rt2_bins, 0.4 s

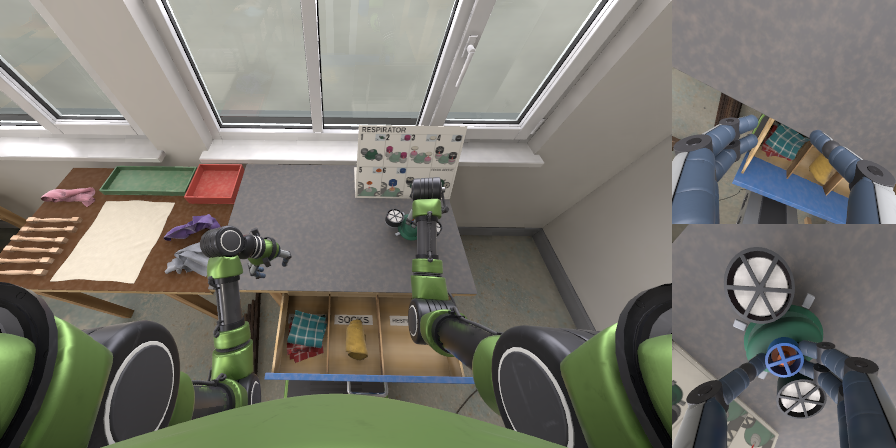R 603 -292 860, -1 0 -100, -85 53 1, 29, tips 0 -24 145, 12 23 146, -12 20 147. L 397 202 882, 1 0 -100, 40 -92 0, 56, tips 0 37 145, 12 -36 147, -12 -36 146. Base. Head 0 57. Camera 103 0 1601, 54 0 -84, 0 -100 0

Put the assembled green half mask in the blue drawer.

0 128 128 132 128 128 128 226 128 128 128 128 128 128 128 128 128 128 128 128 128 128 128 142 128 128 128 128 128 128 128 128 128 128 128 128 128 128
